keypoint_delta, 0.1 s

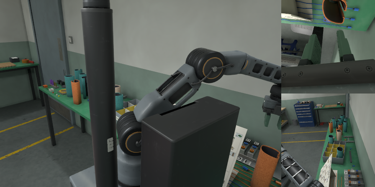R 529 374 665, -1 100 0, 89 1 -45, 34. Base. Camera 707, 1 36 93, 100 -2 0

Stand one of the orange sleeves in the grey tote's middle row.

R500506502 B500500500
